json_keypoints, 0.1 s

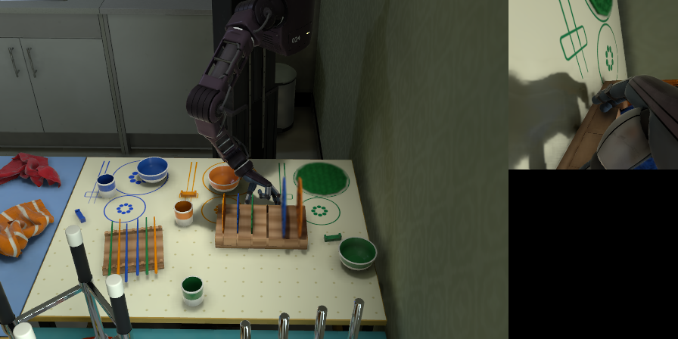R 226 -309 26, 39 -42 -82, 73 69 0, 81, tips 12 -11 103, 20 89 104, 5 90 106, -9 33 56, -18 33 50. Base. Camera 1053 -1333 1177, -51 61 -61, 76 65 1
{"arm": {"points": [178.4, -259.3, 124.3, 189.1, -344.0, 26.1, 262.2, -274.9, 25.9], "thumb": [12.5, -10.6, 103.1], "index": [20.2, 89.2, 104.1], "middle": [5.3, 89.6, 105.5], "ring": [-8.5, 33.4, 55.5], "little": [-17.9, 32.9, 49.9]}, "base": [0.0, 0.0, 0.000]}

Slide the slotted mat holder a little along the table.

{"arm": {"points": [188.6, -271.2, 124.9, 199.1, -355.9, 26.7, 272.3, -286.9, 26.5], "thumb": [12.5, -11.0, 103.7], "index": [20.2, 89.4, 103.7], "middle": [5.2, 89.2, 105.4], "ring": [-8.6, 33.3, 55.6], "little": [-17.4, 33.3, 49.0]}}
